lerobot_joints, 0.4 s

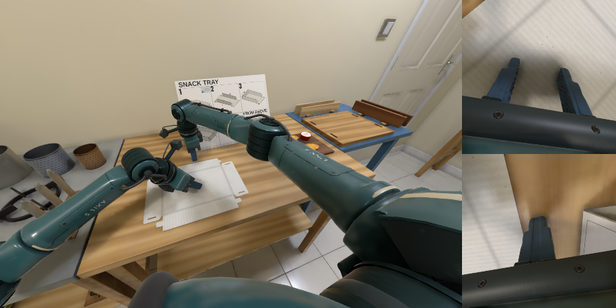R joints 83 3 -81 38 77 -90 -59, 623 -82 12, 3 -3 -100, 100 4 3, 0. L joints 59 20 -64 100 -124 72 10, 489 -48 17, 30 -50 -81, -86 -52 0, 50. Torso joints 281. Base. Camera 107 -33 421, 73 -30 -62, -39 -92 0
{"right_j1.pos": 83.4, "right_j2.pos": 3.4, "right_j3.pos": -81.0, "right_j4.pos": 37.7, "right_j5.pos": 77.1, "right_j6.pos": -89.6, "right_j7.pos": -58.7, "right_grip.pos": 0, "left_j1.pos": 58.6, "left_j2.pos": 20.4, "left_j3.pos": -64.4, "left_j4.pos": 100.2, "left_j5.pos": -123.7, "left_j6.pos": 71.8, "left_j7.pos": 10.3, "left_grip.pos": 45, "t1.pos": 280.5, "forward.pos": 0.0, "left.pos": 0.0, "turn_left.pos": 0.0}

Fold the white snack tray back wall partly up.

{"right_j1.pos": 82.3, "right_j2.pos": 7.3, "right_j3.pos": -80.8, "right_j4.pos": 46.5, "right_j5.pos": 76.9, "right_j6.pos": -90.4, "right_j7.pos": -53.9, "right_grip.pos": 0, "left_j1.pos": 58.2, "left_j2.pos": 20.1, "left_j3.pos": -64.8, "left_j4.pos": 99.3, "left_j5.pos": -123.6, "left_j6.pos": 71.4, "left_j7.pos": 9.8, "left_grip.pos": 45, "t1.pos": 279.5, "forward.pos": 0.1, "left.pos": 0.1, "turn_left.pos": 0.0}
